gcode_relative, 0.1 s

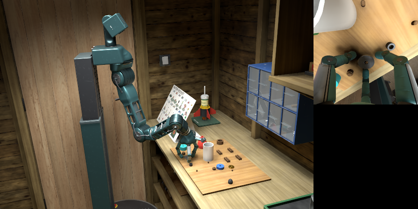R 403 -201 824, 0 0 -100, -89 -46 0, 54, tips 0 -36 153, 30 17 152, -31 18 152. Base. Camera 139 -1608 1627, 7 94 -32, 99 -9 -5

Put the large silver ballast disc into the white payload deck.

G91 G1 X0.0 Y0.0 Z0.0 A0.0 B0.0 C0.0 S50.9
M100 (thumb) 0.0 3.3 -0.1
M100 (index) -2.6 -0.9 -0.3
M100 (middle) 2.3 -1.3 -0.1
